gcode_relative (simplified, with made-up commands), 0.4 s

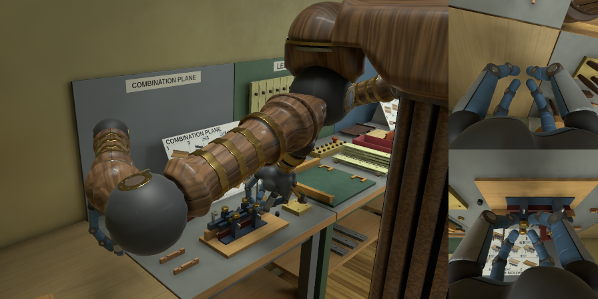R 449 71 119, 50 7 -86, 51 78 36, 33, tips 0 -26 178, 27 0 179, 0 27 179, -28 0 179. L 399 573 170, 0 0 -100, -47 -88 0, 25, tips 0 22 179, 23 0 179, 0 -23 179, -22 0 179. Base. Camera -451 873 728, 76 -55 -33, -58 -81 1

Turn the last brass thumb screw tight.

T1 G91 G1 X23.5 Y-17.8 Z0.2 A0.0 B0.0 C0.0 S34.4
T2 G91 G1 X-0.1 Y-0.2 Z0.1 A0.0 B0.0 C0.0 S25.2
M100 (base) -0.1 -0.6 0.0
